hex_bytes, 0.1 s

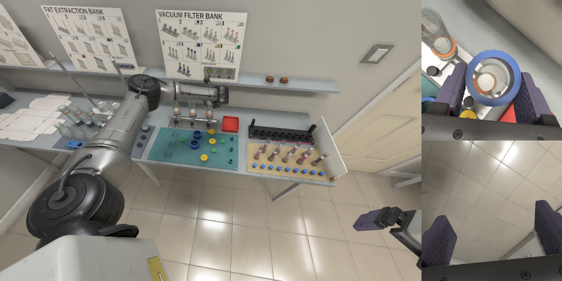R 329 315 -13, 0 100 0, 57 0 -82, 94. L -4 532 665, -31 69 65, 91 1 42, 56. Head 55 54. Camera 1514, 0 81 58, 100 0 0

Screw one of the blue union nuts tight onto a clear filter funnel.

8008008008008008000007E3804822800800800828800800
